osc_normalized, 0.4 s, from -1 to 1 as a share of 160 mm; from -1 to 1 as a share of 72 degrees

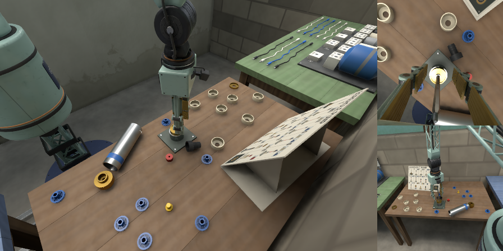R 419 -532 105, 0 -1 -100, -81 -59 0, 70. Camera 136 -888 584, 44 50 -74, 75 -67 0

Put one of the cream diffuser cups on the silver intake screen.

[0.290, -0.450, -0.017, 0.000, 0.000, 0.000, 0.21]
